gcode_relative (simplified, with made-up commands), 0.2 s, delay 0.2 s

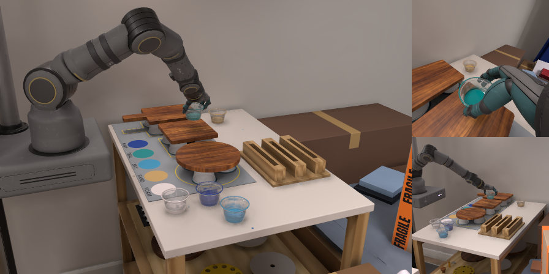R 517 264 132, -18 56 -81, 96 30 0, 59, tips 12 3 105, 20 74 105, 5 74 105. Base. Camera 53 -1080 616, 33 86 -38, 94 -35 0

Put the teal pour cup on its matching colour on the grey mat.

G91 G1 X-47.4 Y-6.2 Z-6.9 A-0.3 B0.2 C7.8 S43.9
